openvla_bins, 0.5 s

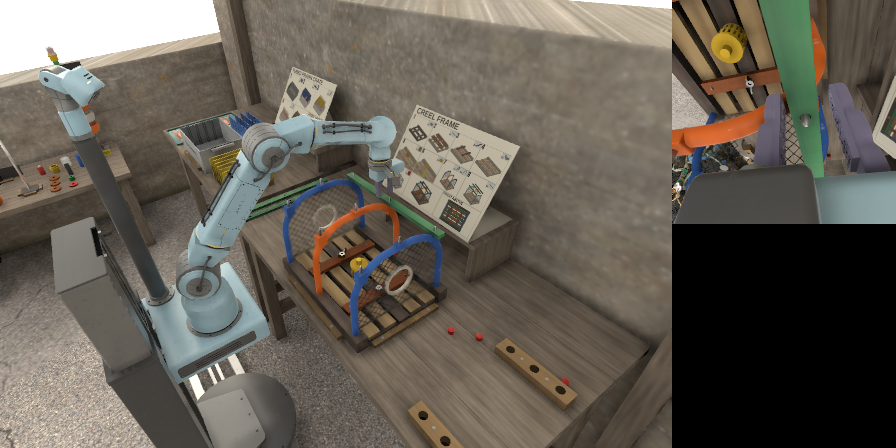R 135 -95 1222, 8 81 59, 83 -38 41, 32. Base. Camera 950, -8 -80 -60

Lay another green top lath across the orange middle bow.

104 70 164 131 155 147 113 128 128 128
